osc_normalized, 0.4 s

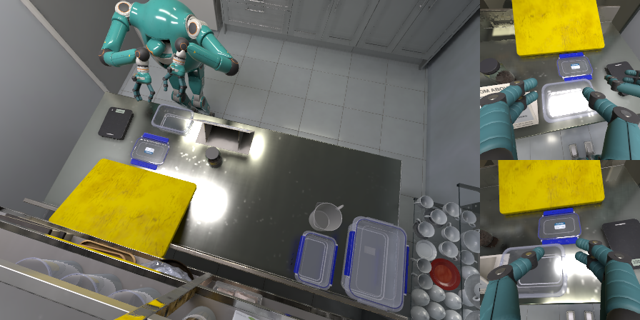R 522 89 1103, 71 7 -70, 2 -100 -8, 48, tips 0 -33 145, 12 32 147, -12 31 147. L 476 271 1181, 72 -13 -69, -17 -99 1, 69, tips 0 44 145, 12 -42 146, -12 -42 146. Base. Camera 1113 895 2246, -33 -14 -93, -31 95 -4

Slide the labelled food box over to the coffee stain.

[-0.027, 0.047, -0.646, -0.016, -0.014, 0.009, 0.24, 0.000, 0.000, 0.000, 0.000, 0.000, 0.000, 0.000, 0.000, 0.000, 0.000, 0.000, 0.000, 0.000, 0.000, 0.000, -0.10, 0.000, 0.000, 0.000, 0.000, 0.000, 0.000, 0.000, 0.000, 0.000, 0.000, 0.000, 0.000]
